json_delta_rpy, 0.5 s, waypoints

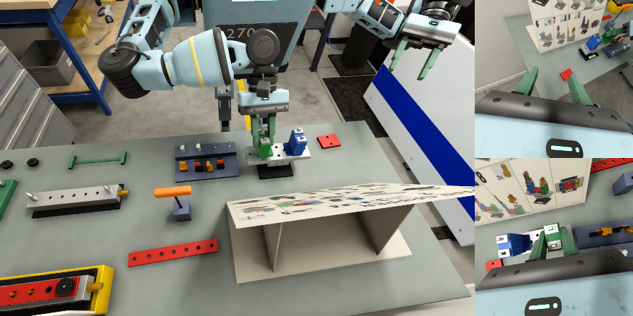R 516 -49 127, 55 1 -83, 4 -100 2, 26. L 408 332 228, 63 -45 -64, -58 -81 0, 60. Base. Camera 858 -165 566, -56 9 -82, 12 99 2

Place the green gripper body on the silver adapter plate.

{"right": {"position": {"x": -0.2, "y": -1.2, "z": -2.7}, "rotation": {"roll": 0.3, "pitch": 0.4, "yaw": 0.2}, "grip": 0.00}, "left": {"position": {"x": 0.3, "y": 0.5, "z": -0.1}}, "base": {"forward": -0.6, "left": -0.4, "turn_left": 0.0}}
